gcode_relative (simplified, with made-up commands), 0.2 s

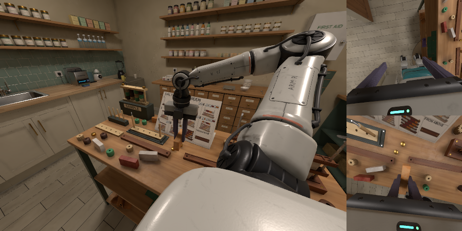R 275 -466 182, 1 1 -100, -99 -12 -1, 25. L 363 84 492, 0 0 -100, 0 -100 0, 128. Base. Head -63 29. Camera 111 -81 525, 40 -78 -48, -89 -45 0

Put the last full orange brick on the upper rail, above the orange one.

T1 G91 G1 X-23.8 Y-26.8 Z27.7 A-0.3 B-0.2 C12.5 S1.0
